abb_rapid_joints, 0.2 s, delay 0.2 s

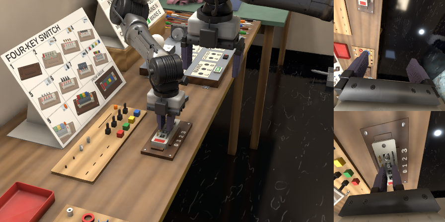R joints 1 32 -42 107 24 -86 44, 312 -200 855, 0 0 -100, 0 100 0, 15. L joints 70 11 -80 94 71 -97 80, 477 -39 1141, 0 0 -100, 0 100 0, 94. Torso joints 551. Base. Camera 1263 150 1528, -80 -29 -53, -35 94 0
T_ROB_R: MoveAbsJ [1.4,31.9,-41.6,106.6,24.5,-85.9,43.7], vmax, fine, tool0;
T_ROB_R: g_MoveTo 15.5;
T_ROB_L: MoveAbsJ [69.9,11.0,-80.2,94.1,70.7,-96.8,80.3], vmax, fine, tool0;
T_ROB_L: g_MoveTo 94.0;
Set_torso [551.1];
Set_base [0.0,0.0,0.0];

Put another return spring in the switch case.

T_ROB_R: MoveAbsJ [2.6,33.7,-39.9,108.1,27.1,-87.5,42.7], vmax, fine, tool0;
T_ROB_R: g_MoveTo 18.4;
Set_base [-0.1,0.0,0.0];
